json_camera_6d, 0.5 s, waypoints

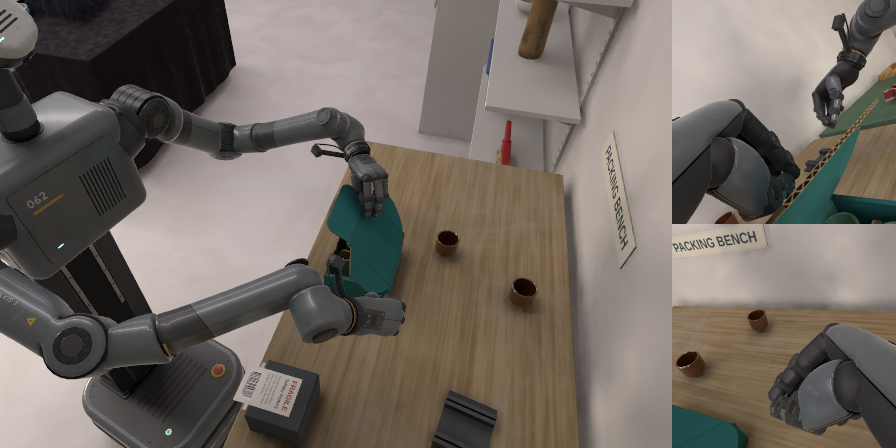R 94 151 910, 10 -2 99, 96 25 -9, 0, tips 16 42 123, 24 53 125, 6 52 124, -13 41 61. L 76 -29 1058, 11 99 12, -41 -7 91, 0, tips 16 -43 119, 24 -52 125, 6 -50 124, -13 -41 60. Base. Camera 941, 0 -69 -72
{"right": {"position": [0.094, 0.151, 0.910], "rotation": [0.248, -0.968, -0.047, 0.963, 0.251, -0.093], "gripper": 0.000, "thumb": [0.016, 0.042, 0.123], "index": [0.024, 0.053, 0.125], "middle": [0.006, 0.052, 0.124], "ring": [-0.013, 0.041, 0.061]}, "left": {"position": [0.076, -0.029, 1.058], "rotation": [-0.905, 0.155, -0.396, -0.410, -0.066, 0.910], "gripper": 0.000, "thumb": [0.016, -0.043, 0.119], "index": [0.024, -0.052, 0.125], "middle": [0.006, -0.050, 0.124], "ring": [-0.013, -0.041, 0.060]}, "base": [0.000, 0.000, 0.000]}

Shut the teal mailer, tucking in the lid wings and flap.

{"right": {"position": [0.095, 0.151, 0.910], "rotation": [0.248, -0.968, -0.045, 0.963, 0.251, -0.097], "gripper": 0.000, "thumb": [0.016, 0.046, 0.122], "index": [0.024, 0.051, 0.124], "middle": [0.006, 0.051, 0.124], "ring": [-0.013, 0.041, 0.062]}, "left": {"position": [0.103, -0.090, 1.122], "rotation": [-0.720, 0.077, -0.690, -0.693, -0.138, 0.708], "gripper": 0.000, "thumb": [0.016, -0.040, 0.120], "index": [0.024, -0.052, 0.125], "middle": [0.006, -0.051, 0.124], "ring": [-0.013, -0.042, 0.059]}, "base": [0.000, 0.000, -0.001]}
